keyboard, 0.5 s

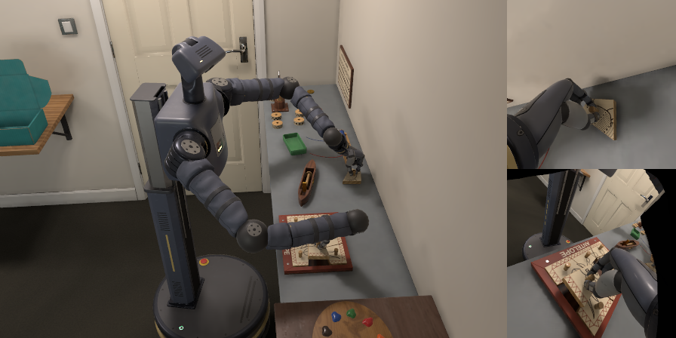R 159 1123 1152, -18 98 4, -46 -12 88, 0, tips 15 37 124, 16 59 125, 7 45 63, -10 43 56, -22 42 51. L 358 1162 1607, 0 100 0, -90 0 -44, 1, tips 16 -35 124, 16 -57 125, 6 -45 62, -10 -42 56, -22 -42 51. Base. Camera 1976, -3 57 82, 100 5 0

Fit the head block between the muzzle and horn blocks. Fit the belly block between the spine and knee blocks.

R> a1 f3 s1 k1 L> x1
